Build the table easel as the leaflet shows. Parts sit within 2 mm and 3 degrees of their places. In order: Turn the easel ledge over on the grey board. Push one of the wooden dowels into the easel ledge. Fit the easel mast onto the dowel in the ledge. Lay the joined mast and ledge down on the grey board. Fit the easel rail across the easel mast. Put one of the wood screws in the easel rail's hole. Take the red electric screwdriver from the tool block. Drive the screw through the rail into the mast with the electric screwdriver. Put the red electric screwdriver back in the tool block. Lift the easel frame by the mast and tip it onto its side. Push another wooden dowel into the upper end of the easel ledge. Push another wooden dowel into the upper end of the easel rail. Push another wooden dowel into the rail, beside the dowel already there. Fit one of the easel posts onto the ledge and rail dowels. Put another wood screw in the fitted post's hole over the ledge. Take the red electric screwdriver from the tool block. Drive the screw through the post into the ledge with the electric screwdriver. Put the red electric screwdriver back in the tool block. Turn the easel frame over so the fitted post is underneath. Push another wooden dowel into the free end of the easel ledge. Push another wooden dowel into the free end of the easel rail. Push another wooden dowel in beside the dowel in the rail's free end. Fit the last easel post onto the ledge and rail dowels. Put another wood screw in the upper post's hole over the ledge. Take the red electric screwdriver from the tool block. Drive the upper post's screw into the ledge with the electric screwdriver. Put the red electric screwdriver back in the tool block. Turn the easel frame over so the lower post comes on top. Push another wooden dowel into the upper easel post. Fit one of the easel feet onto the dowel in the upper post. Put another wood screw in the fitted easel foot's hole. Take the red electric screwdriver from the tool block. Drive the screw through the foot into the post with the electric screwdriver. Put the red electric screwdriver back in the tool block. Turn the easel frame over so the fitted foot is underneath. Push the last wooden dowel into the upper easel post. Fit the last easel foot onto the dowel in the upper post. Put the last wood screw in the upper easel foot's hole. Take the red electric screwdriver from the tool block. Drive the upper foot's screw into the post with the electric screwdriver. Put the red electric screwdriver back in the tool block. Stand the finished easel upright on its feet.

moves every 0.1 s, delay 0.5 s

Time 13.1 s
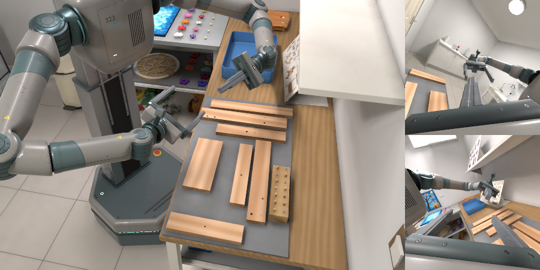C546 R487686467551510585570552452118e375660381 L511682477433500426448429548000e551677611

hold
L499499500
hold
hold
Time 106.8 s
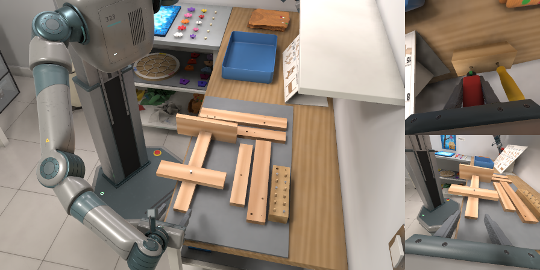C546 R476738395521552583597500476072e398687394 L643728673553583483531500595042e537640648

L483453492497511498500
L469461486495518497500
L457471478494522496500
L448480471493523496500
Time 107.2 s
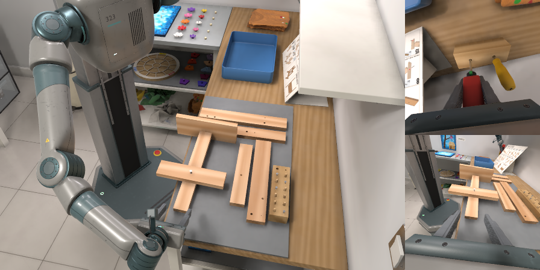C546 R476738395521552583597500476072e398687394 L643715673552583483530501595042e531638653

L441486464493524496500
L438489460493524496500
L438492456493523497500e455506522
L439494453494523497500e458509518
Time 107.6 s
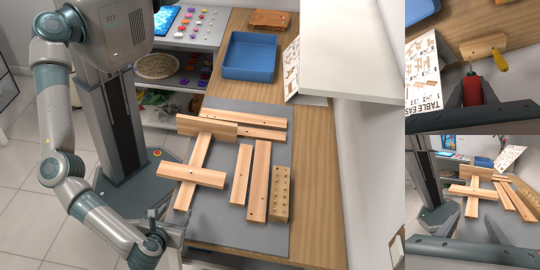C546 R476738395521552583597500476072e398687394 L636701669551581471545503589042e521636662

L440496451494523496500e462511515
L441497449494522496500e466512512
Re502500500 L443498448494522496500e469511510
L445498445495522496500e475511507
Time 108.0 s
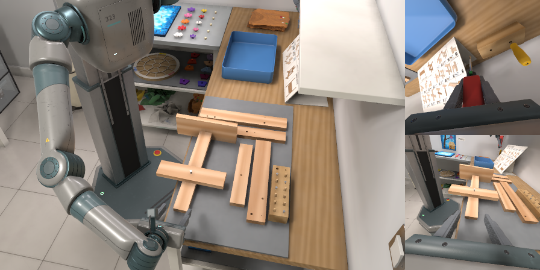C546 R476738395521552583597500476072e398687394 L616697656545576452568506573042e503636672

L447499444495522496500e480511505
L450499442495521495500e482510504
L452499440495521495500e488510502
L454499439495520495500e492510501
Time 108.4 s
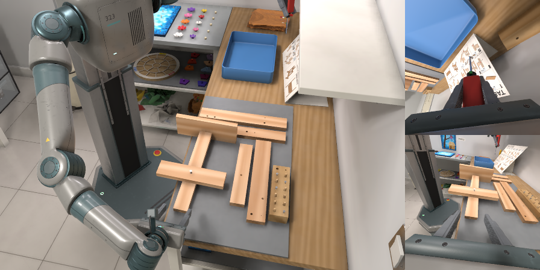C546 R476738395521552583597500476072e399686394 L597696639534571438584506553042e489640677

L455498438496520496500e496509500
L457499437496520495500e501508499
L459499436496520495500e509507497
L462499435496519495500e514507496
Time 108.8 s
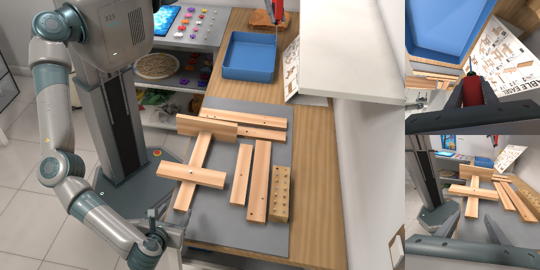C546 R476738395521552583597500476072e398687394 L580697620522566428595502531042e482643678

L463498435497519495500e519505495
L465497434497518495500e525504493
L466496434497518494500e532501490
L468496434497517495500e537500488
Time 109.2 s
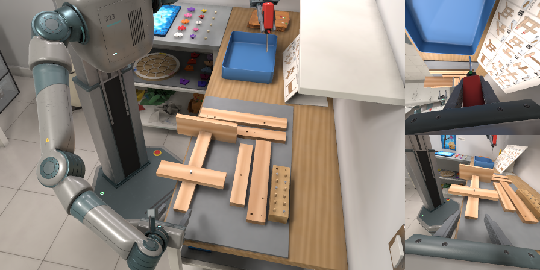C546 R476738395521552583597500476072e399686394 L566697598508562422600497508042e481646678

L469496434497517494500e543496485
L474496443498514495500e540496485
L482497464499509497500
hold
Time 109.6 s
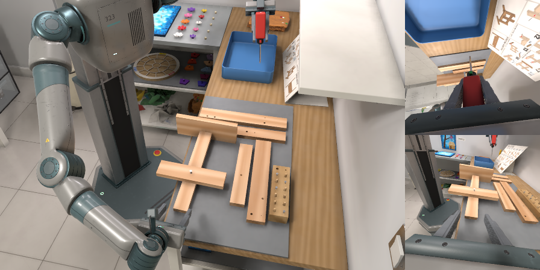C546 R476738395521552583597500476072e398686394 L555696576495560420599490486042e488647676

hold
hold
hold
L499499499
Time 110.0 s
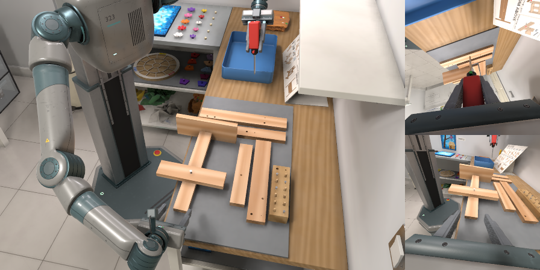C546 R476738395521552583597500476072e398686394 L547695556485559421594484470042e500646672

hold
L500500499
hold
hold
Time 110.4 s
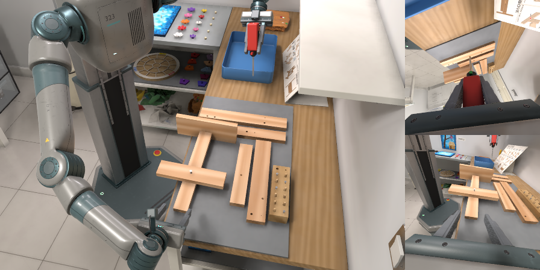C546 R476738395521552583597500476072e398686394 L547695556484559421594484469042e500646672

hold
L490497478500505498500
L482495456500510496500
L475494438500515494500e558487470
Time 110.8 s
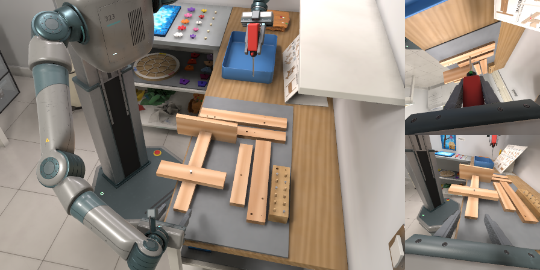C546 R476738395521552583597500476072e398686394 L547696555484559421594484469042e501646672

L475493434500515494500
L475492434499515494500
L475491435500514494500
L475491436500513493500
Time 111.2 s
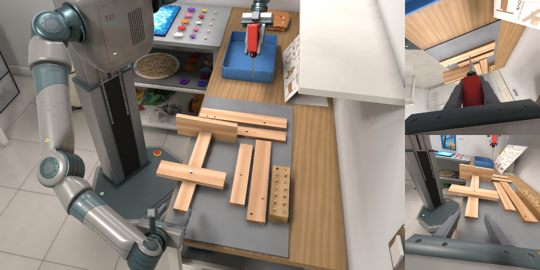C546 R476738395521552583597500476072e398686394 L545696549481559421592482465042e507644669

L474490435501513494500
L474489435501513494500e557477430
L475489435501512494500e553474424
L475489436502512494500
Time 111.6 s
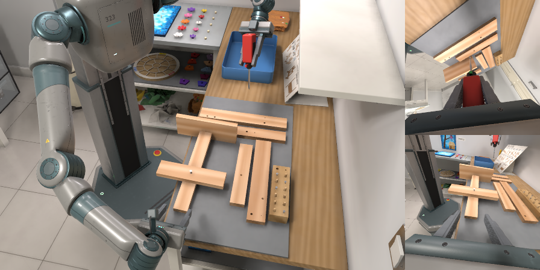C546 R476738395521552583597500476072e398687394 L537694526472561426583476449042e528639656

L474488437503511494500
L473487437503511494500
L472488438503510495500
L471488439504509495500
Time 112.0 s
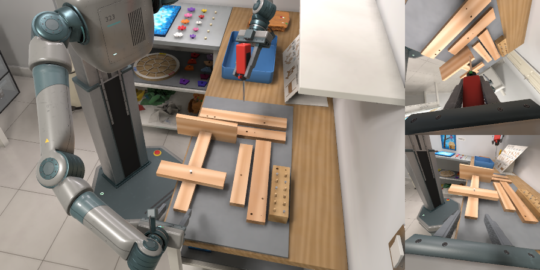C546 R476738395521552583597500476072e398687394 L529691504465564432572471437042e549631633

L469488440505509496500
L467488441506508496500e505473409
L466489442506508496500e498474410
L463490443507507497500
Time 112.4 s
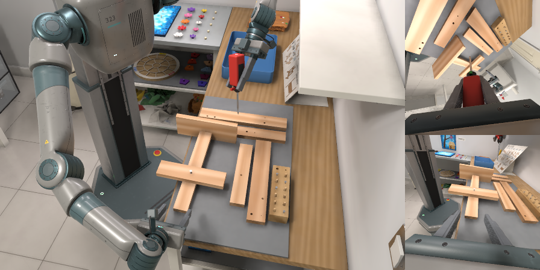C546 R476738395521552583597500476072e398687393 L521688482461569439561470426042e562621604

L461493446509506497500
L458497448510505498500
L456502451511504499500
L453512456513502501500
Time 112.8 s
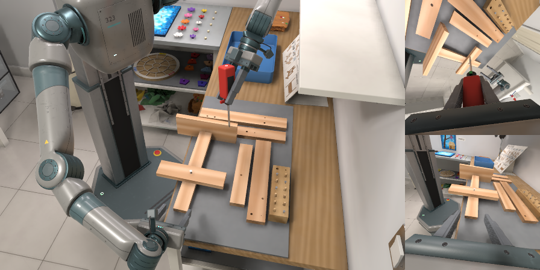C546 R476738395521552583597500476072e398687394 L511684461458575449551473418042e565612573

L453522462514501503500
L461535474514499504500
L471544485512498504500
L484546495509498504500
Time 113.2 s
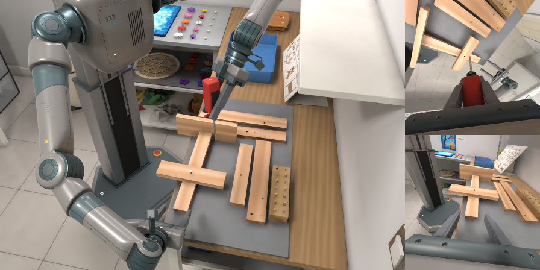C546 R476738395521552583597500476072e398687394 L497684441457582462544482412042e559606543

L493540501
L498525503502499501500
L500511503
hold
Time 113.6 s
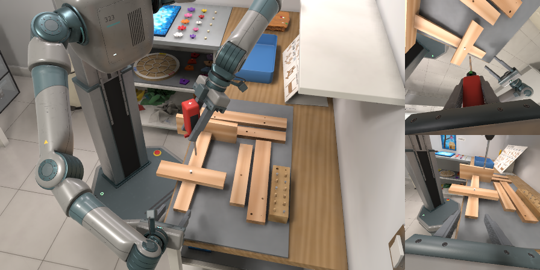C546 R476738394521552583597500476072e398686394 L483695430453585476545500410042e550611520

hold
hold
hold
hold
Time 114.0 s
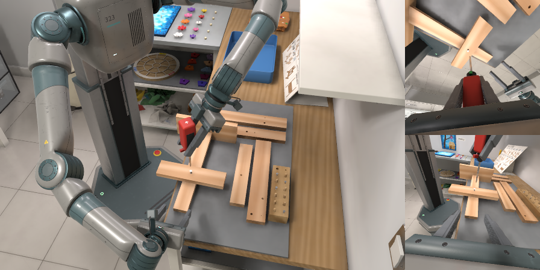C546 R476738395521552583597500476072e398687394 L481706430451585480546505411042e549618516

L500498502
hold
L500498504
L500497505
hold
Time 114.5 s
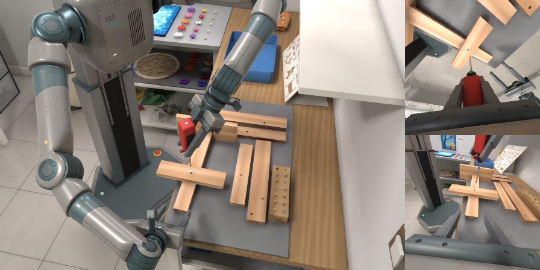C546 R476738395521552583597500476072e398687394 L481706430452585480546505411042e549618515

hold
L500498502
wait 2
L500501503
L499502503500501501500
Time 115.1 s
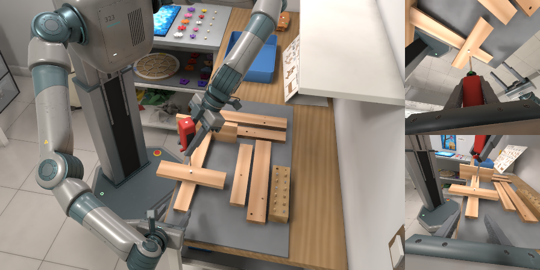C546 R476738395521552583597500476072e398687394 L481706431452585479546505411042e549618516

L499502503
hold
L500499502
hold
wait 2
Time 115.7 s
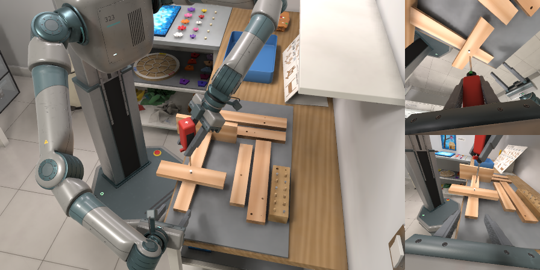C546 R476738395521552583597500476072e398687394 L481707431451585480545505411042e549619516

hold
L500506502
L500513503500499499500
L499517503
L500514503
L500508503
hold
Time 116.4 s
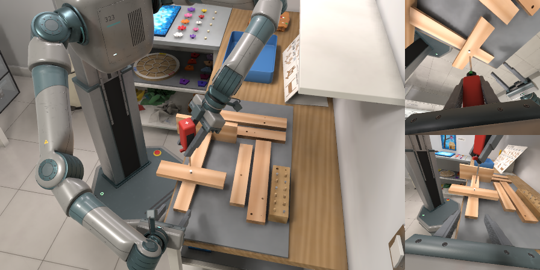C546 R476738395521552583597500476072e398687394 L481707431451585480545505411042e549620516

hold
hold
hold
L499501501
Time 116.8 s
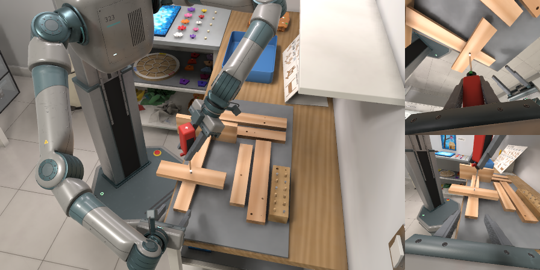C546 R476738395521552583597500476072e398687394 L481713431452585480546505411042e549622515

L499504501
L499506502
L500507503
L500510503
L500513503
L500513503
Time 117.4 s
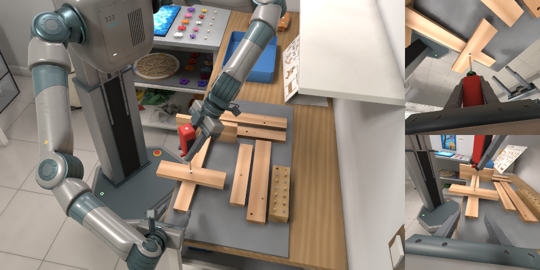C546 R476738395521552583597500476072e398687394 L481713431452585480546505411042e549623515

L500515504
L500516504
hold
L499517504
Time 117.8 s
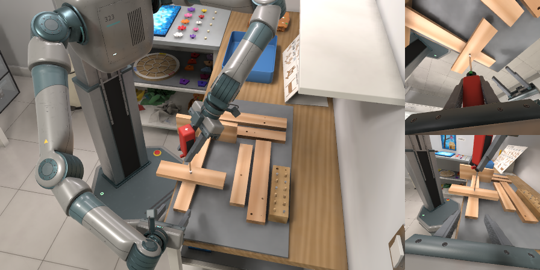C546 R476738395521552583597499476072e398686394 L481714431452585479546505411042e549623515

hold
hold
L499502503
L498488502
